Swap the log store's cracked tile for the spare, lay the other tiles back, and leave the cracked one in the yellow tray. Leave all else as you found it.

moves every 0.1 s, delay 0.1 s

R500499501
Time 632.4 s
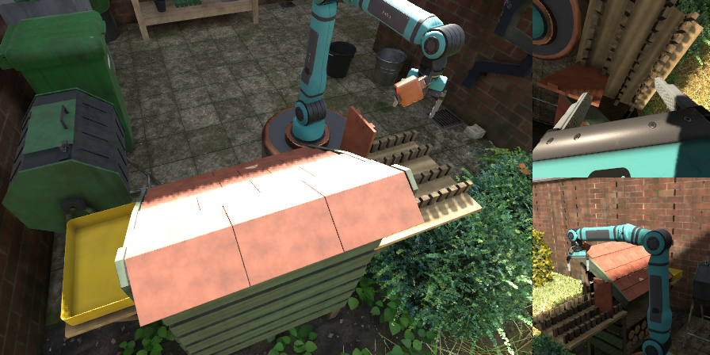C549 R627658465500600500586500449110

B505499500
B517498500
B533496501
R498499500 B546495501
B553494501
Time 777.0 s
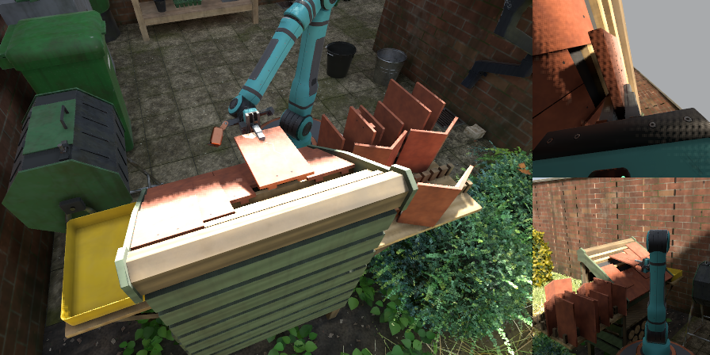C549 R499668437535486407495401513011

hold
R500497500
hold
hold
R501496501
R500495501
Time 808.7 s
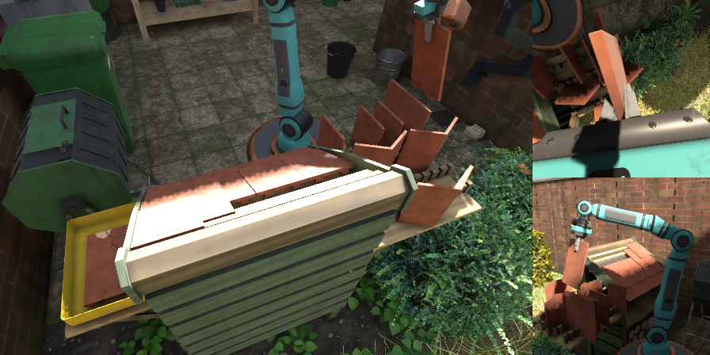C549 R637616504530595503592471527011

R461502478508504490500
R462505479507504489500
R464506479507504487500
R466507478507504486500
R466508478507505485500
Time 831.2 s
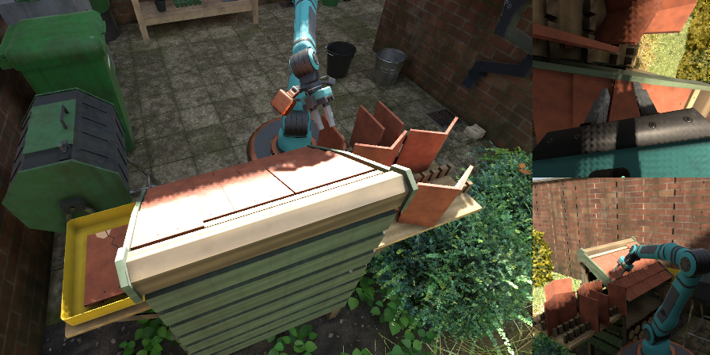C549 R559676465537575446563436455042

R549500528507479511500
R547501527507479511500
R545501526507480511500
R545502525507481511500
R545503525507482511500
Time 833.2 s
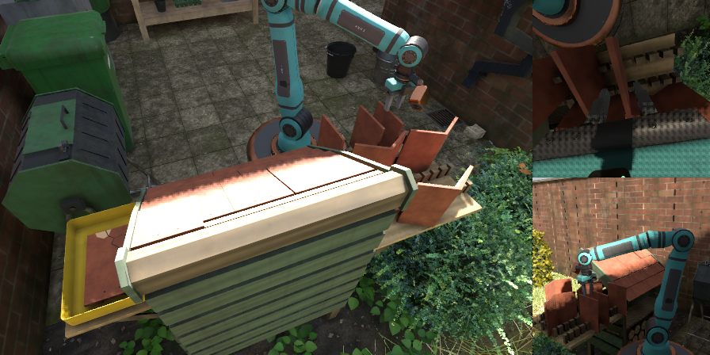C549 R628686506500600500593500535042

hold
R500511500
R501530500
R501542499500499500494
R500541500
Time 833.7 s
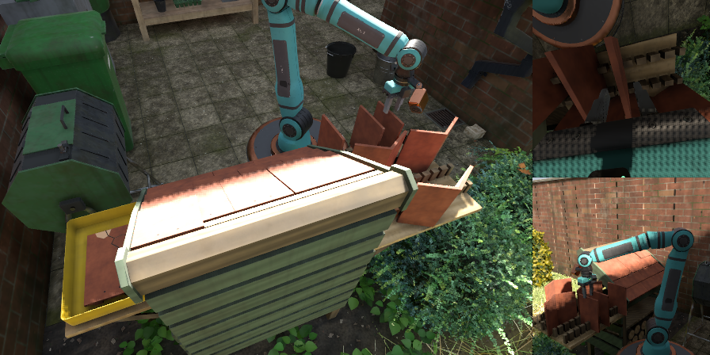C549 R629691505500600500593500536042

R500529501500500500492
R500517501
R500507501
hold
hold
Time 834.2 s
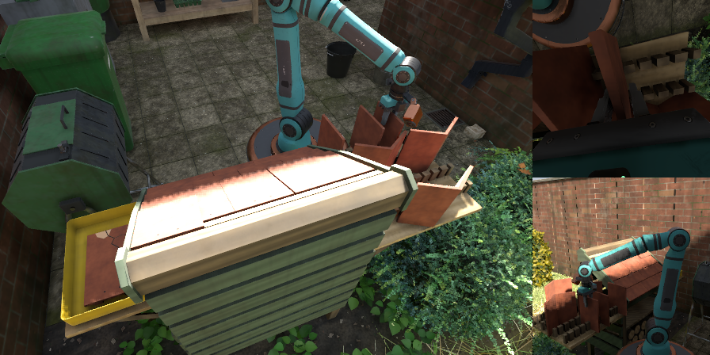C549 R629704505500600500593500536028

R499499501500500500494
hold
R500499501500500500478
hold
hold
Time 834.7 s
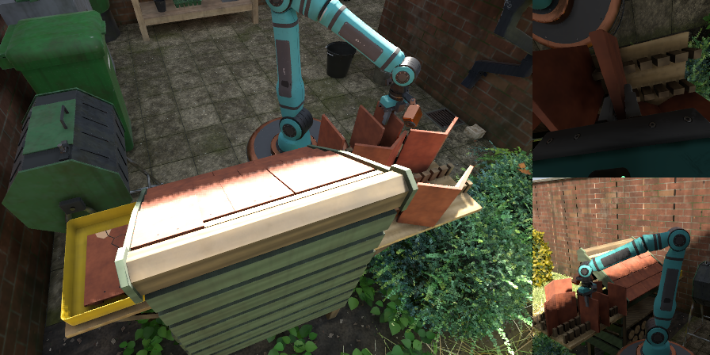C549 R629704505500600500593500536011

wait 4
R500497501
R500494501
R500484501
R500471501
R500457501
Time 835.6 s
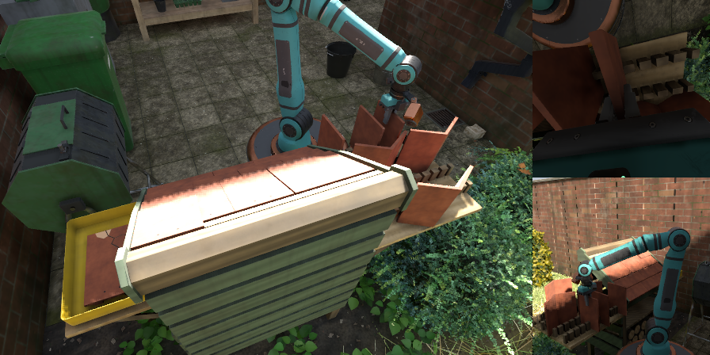C549 R629701505499600501593500536011

R498446500500500499500
R488440496501500495500
R477440492502500490500
R466445490503501486500
R463452489504502484500
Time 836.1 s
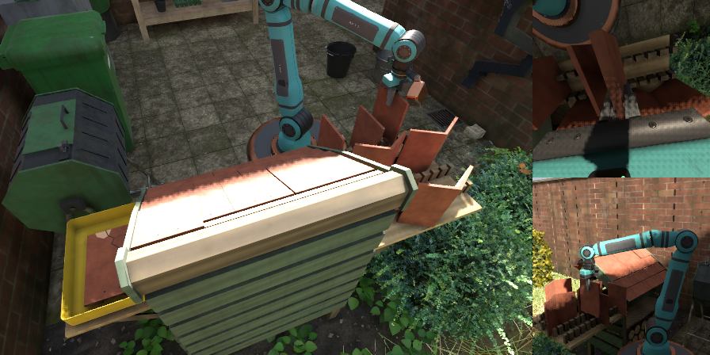C549 R623676503508600504593491536011

R464460490505502484500
R467466492505503484500
R469471492505503484500
R472475491506504483500
R476479489507505483500
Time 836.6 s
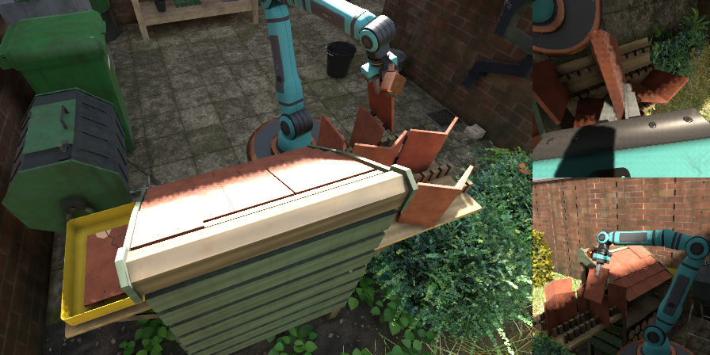C549 R607660498535593513588463530011

R479482487507506482500
R480484484507506482500
R480485481507507481500
R479486477507508480500
R478485473506508478500
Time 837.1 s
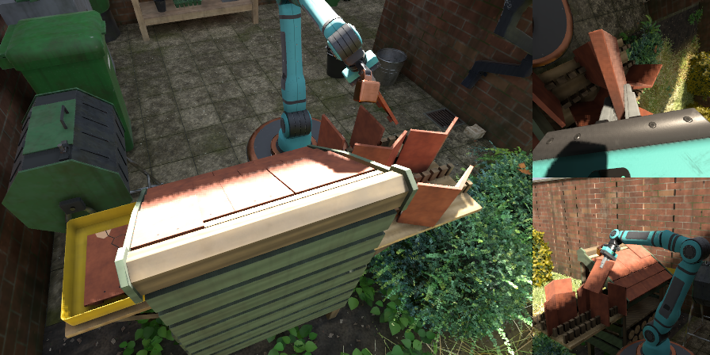C549 R597652490563575519574434515011

R474485470504509478500
R471485467504510478500
R467485466502512478500
R463485464501512477500
R458485464499513478500
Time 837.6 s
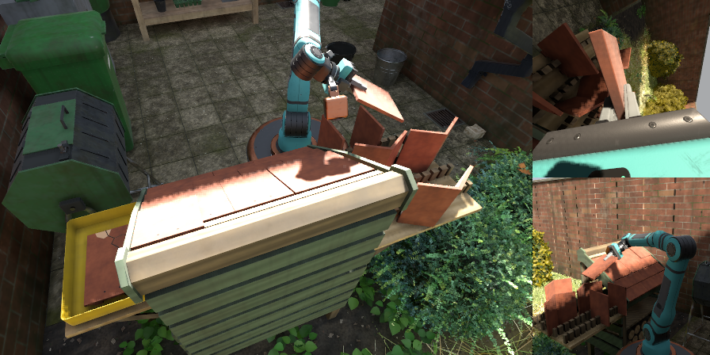C549 R583646475588546509546411499011

R453487462499514478500
R449488463498515479500
R445489464497516481500
R441491465496517483500
R439493465495518485500
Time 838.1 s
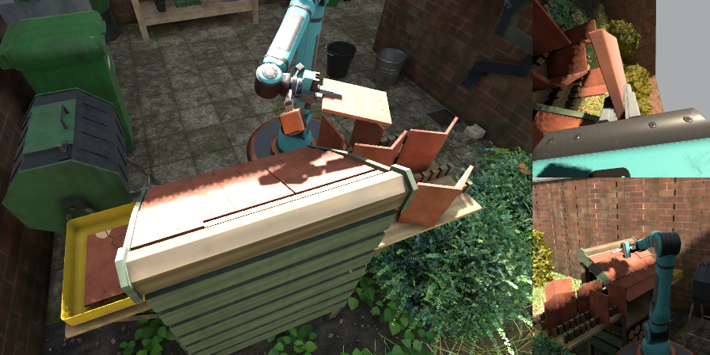C549 R559640456598514484514401495011

R439496464496519487500
R439499463497520490500
R441502461498520492500
R442504458499520494500
R445505454499520496500
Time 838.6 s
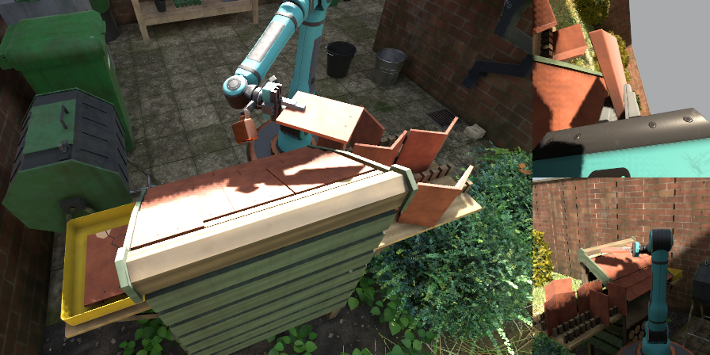C549 R529640437588497452496400499011

R447505452500520498500
R448505450499520498500
R448504450498520497500
R447503451496520496500
R445503454495520495500
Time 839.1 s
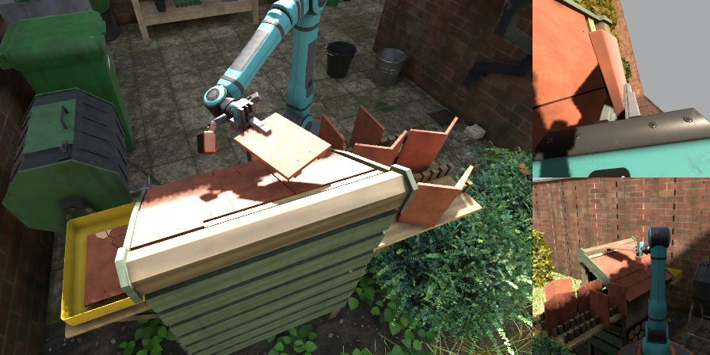C549 R502644414566494425494400502011

R443505457495520495500
R444508461495519495500
R454509468495515496500
R468510476496510496500
R484510484497506497500
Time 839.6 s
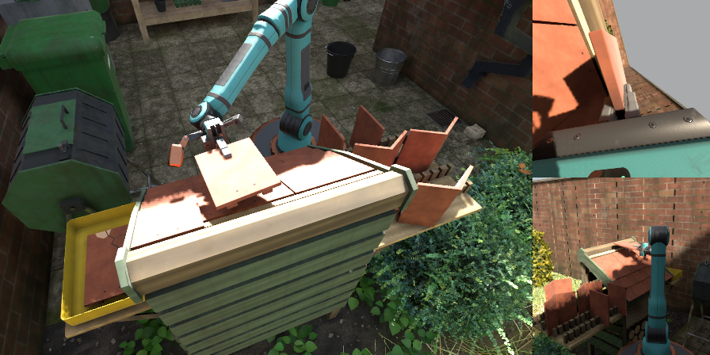C549 R476648395539486409489401511011

R495508489
R501504494
hold
hold
hold
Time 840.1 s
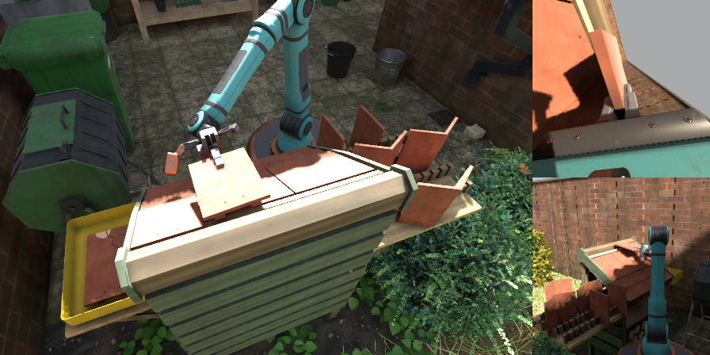C549 R472652391535485408488401512011

hold
R502497500497500499500
R502496500
hold
hold
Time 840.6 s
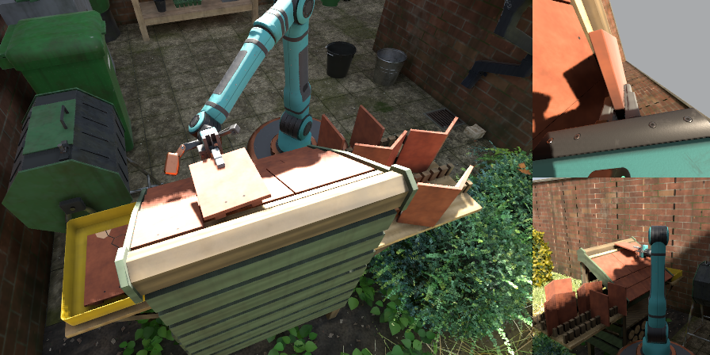C549 R473652391535484408487402513011

hold
R503508496497500499500
R504518492
R501518491497500499500
R497509494498500500500
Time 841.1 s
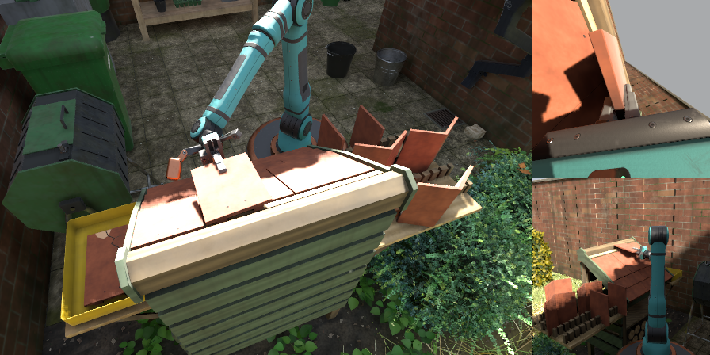C549 R474656389535483408487402514011

R498503496497501503500
R501505497496501506500
R502506500496502505500
R501505504499501502513
R500501507505501502500
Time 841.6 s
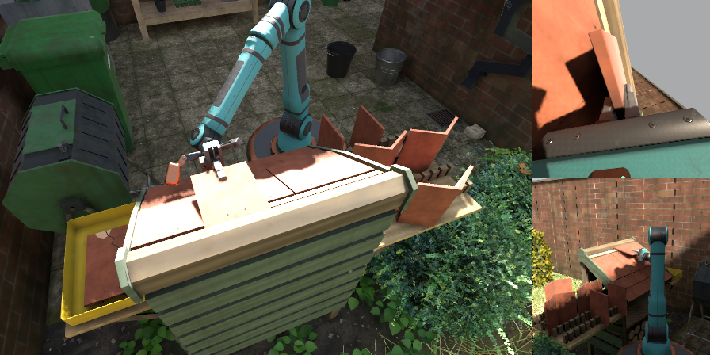C549 R473660387535482408494402516011

R499501508511500504524
R498503510515500506500
R497506511516500506509
R496510511516500506500
R496512510516500506504
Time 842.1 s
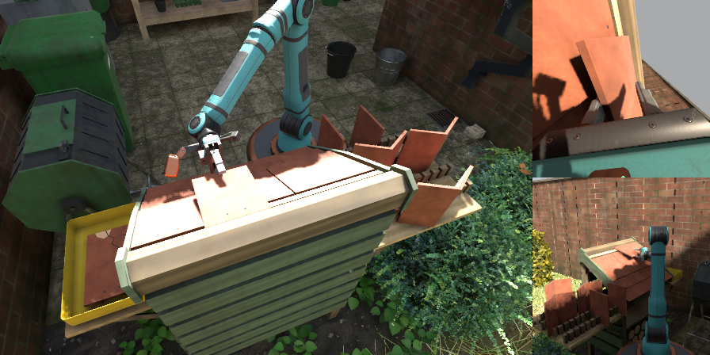C549 R472663390536502407501400498048

R497513509516500506500
R498513507516500506500
R499514505517500506500
R500513503518500507500
R501511501518500507500
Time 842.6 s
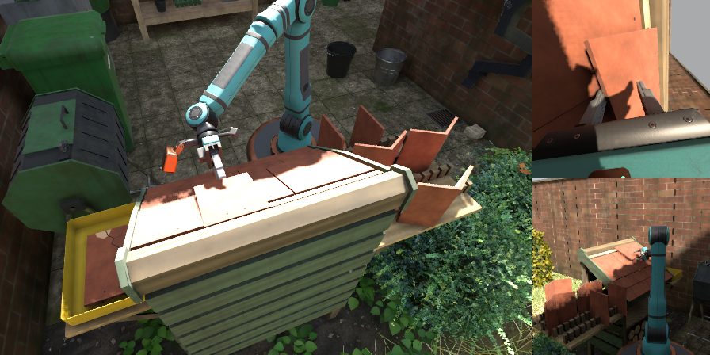C549 R471670393534530411510405472053

R501509500517500507500
R501507499517500507500
R501504499517500506500
R501501500511500504500
R501499500505500502500
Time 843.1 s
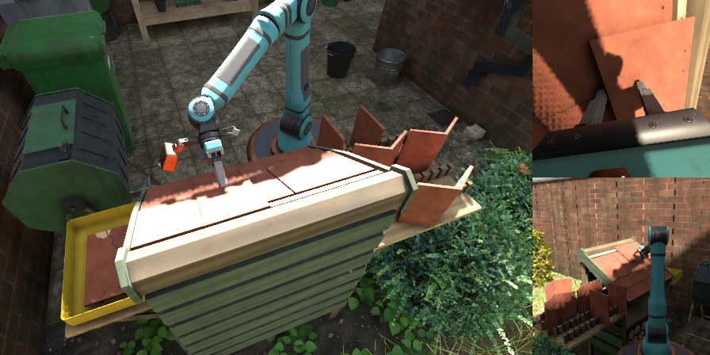C549 R471674393529557424520418446053

hold
hold
hold
R499499506
R497498512
R494491519
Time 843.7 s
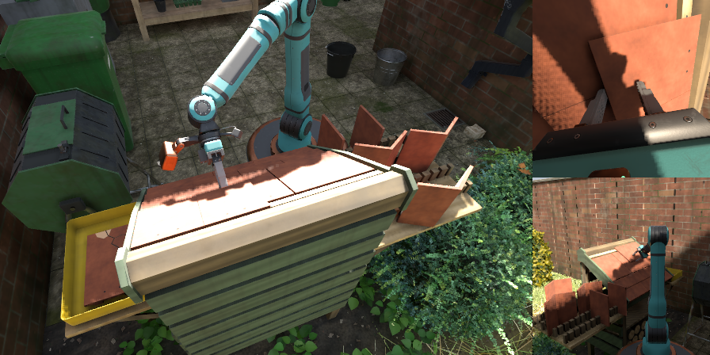C549 R471675393529559425521420444052

R495483525500500501490
R512481534502495504500
R534485541504489507500
R552492543506485509500
R560499541507483510500
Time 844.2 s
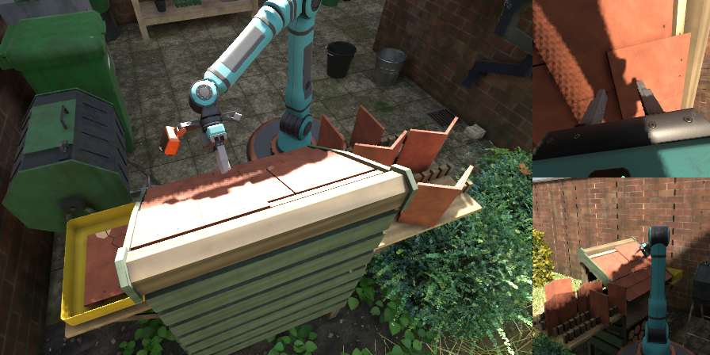C549 R475669406531562428528422445052

R562504539507482511500
R562505539507481511500
R562505540506481511500
R562505541506481510500
R561505541506482510500
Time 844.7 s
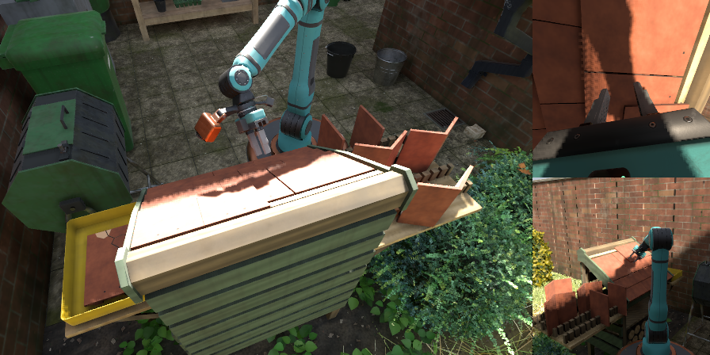C549 R503670426537575445557435449042

R561505541506482510500
R561505541506481510500
R561505541506481510500
R560505541506481510500
R559505541505482510500
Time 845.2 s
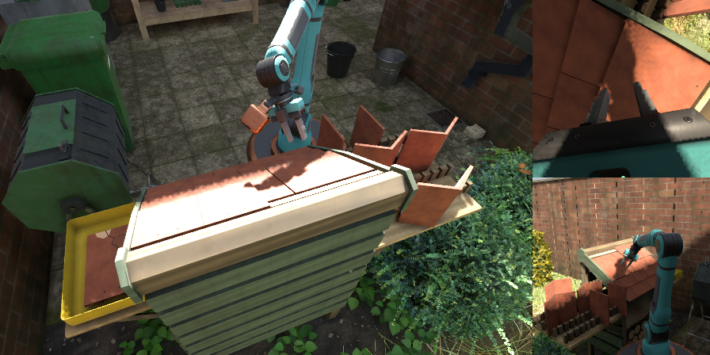C549 R532673445536586463580451465042

R557505540505483510500
R555505539504483509500
R551504537504484509500
R549504536504484508500
R547505534504485508500
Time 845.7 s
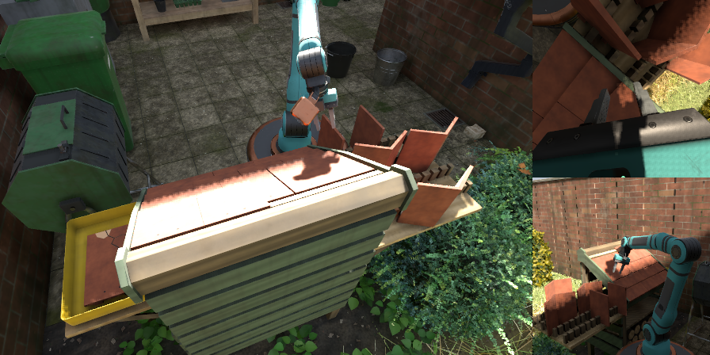C549 R558676464529593479594468486042

R547505532504485508500
R546504531504485508500
R546504530504486508500
R546504528504486508500
R546504528504487508500
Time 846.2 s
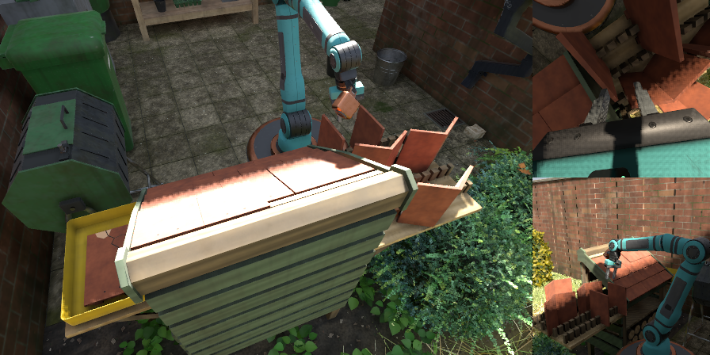C549 R579678479518598490598482508042

R546505527504487508500
R546506528504487508500
R544508527503488507500
R537510524503490506500
R528511519502492505500
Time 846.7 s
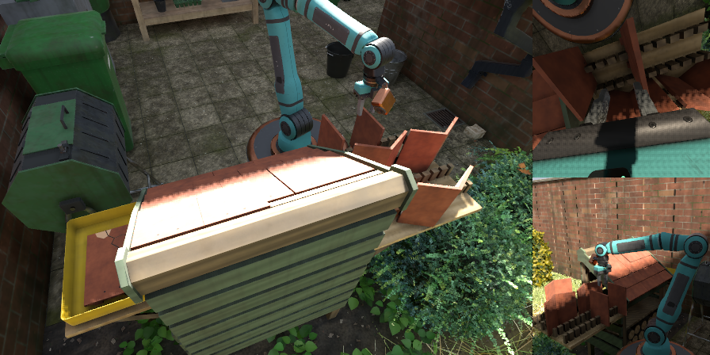C549 R600681492505600498596496528042

R518511512
R510509507501498501500
hold
R502501502
hold
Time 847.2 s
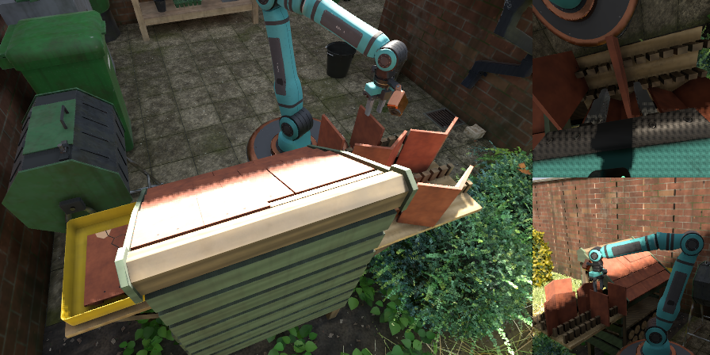C549 R608686498500600500594500535042

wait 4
R500500501
hold
hold
hold
R500520500
R499539500500499501494
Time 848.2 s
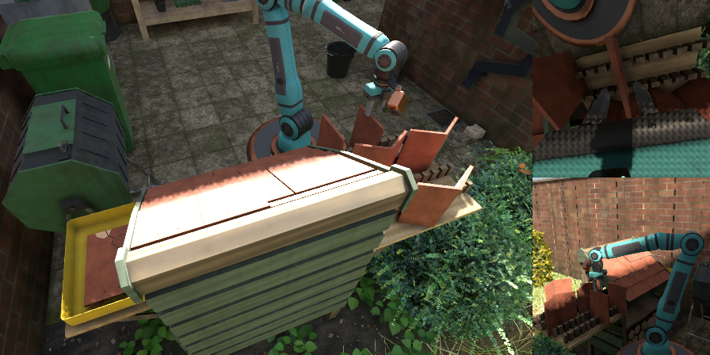C549 R608686498500600500594500535042

R499545500
R500536500500500500491
R500522501
R500512501
hold
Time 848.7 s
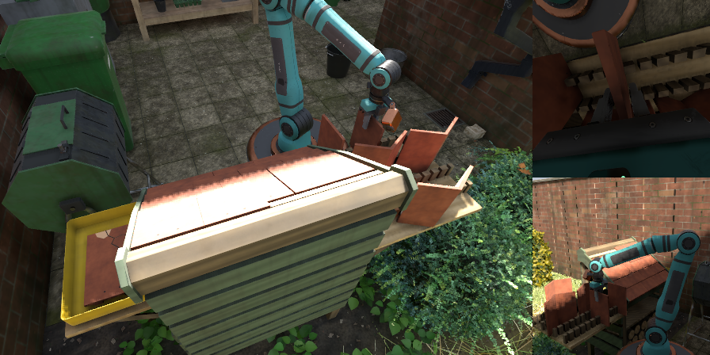C549 R608703498500600500593500535028

hold
hold
R500500501500500500494
hold
hold
hold
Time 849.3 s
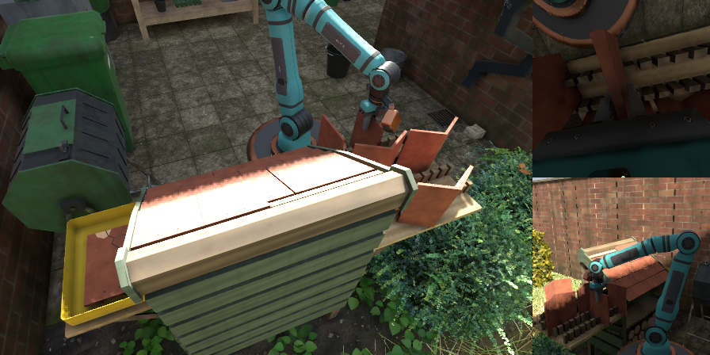C549 R608704498500600500594500535022

R500499501500500500478
hold
hold
R500498501
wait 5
R500497501
hold
hold
R500496501
R500493501
R500483501
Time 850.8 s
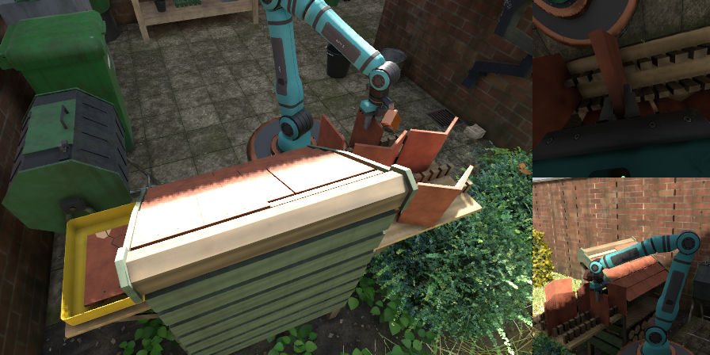C549 R608704498500600500594500535011

R500471501
R500457501
R498446500
R489442493499502498500
R478443485498505495500
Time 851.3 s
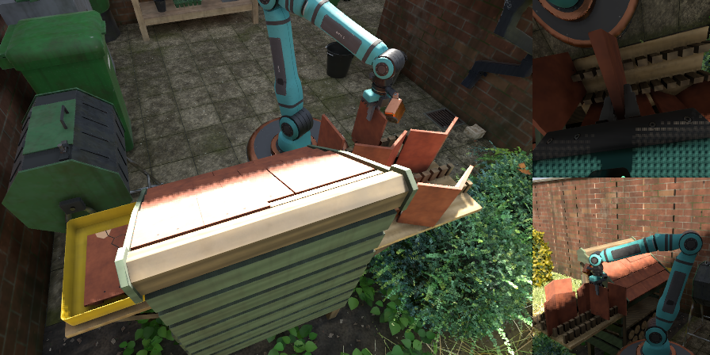C549 R608690498500600501593499535011

R468449481499507492500
R464454481500508489500
R466461483502509487500
R470467485503510486500
R476471487505510484500
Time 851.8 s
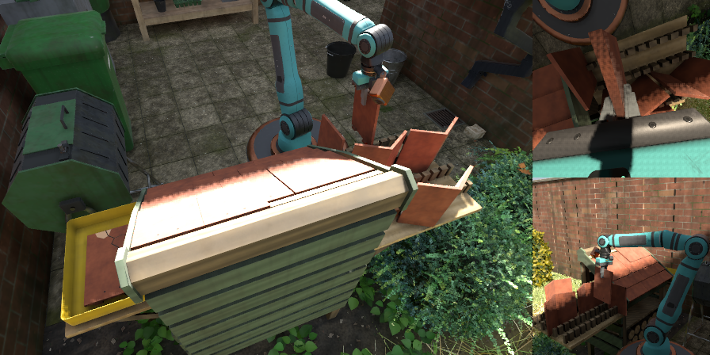C549 R594667490515599501596485525011

R482475487505510482500
R488477487506510480500
R492478485505509479500
R494478483504509478500
R494478481503509478500
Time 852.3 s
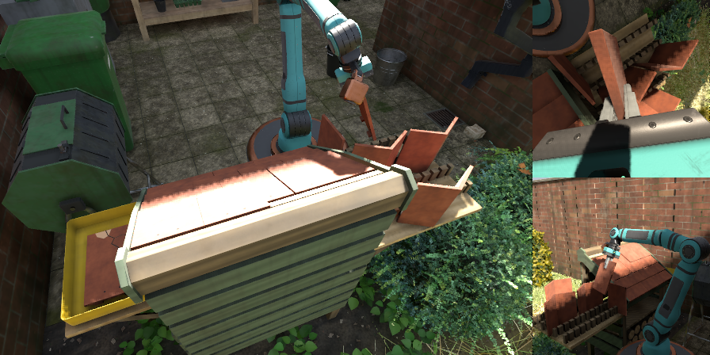C549 R586656483546589506589454506011

R493477479502509478500
R492477477501508478500
R490477474500509478500
R487477473499509478500
R483476472498510478500
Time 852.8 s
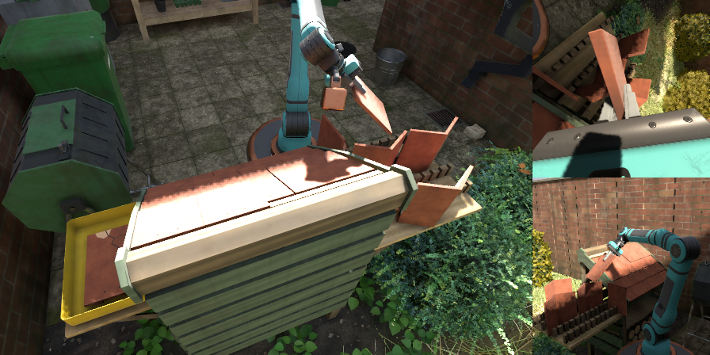C549 R582646472575566500566425493011

R479476471497510478500
R475477469496511478500
R471479469495512479500
R467481469494514480500
R463484468494515481500
